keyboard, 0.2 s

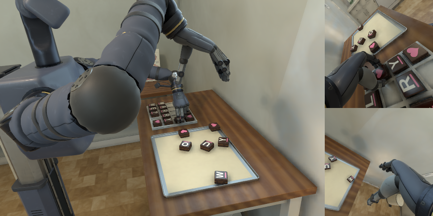R 82 194 606, 0 100 0, 100 0 5, 96, tips 15 -12 123, 21 106 124, 4 106 125, -13 107 122, -28 104 102. L 31 571 1126, 0 100 0, -15 0 99, 41, tips 15 -18 124, 23 -74 126, 7 -74 126, -10 -41 61, -22 -40 55. Camera 601, -4 41 91, 99 10 0

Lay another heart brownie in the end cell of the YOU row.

L> z8 thumb 0 2 0 index 0 -3 0 middle 0 -3 0 ring 0 0 2 little 0 0 2
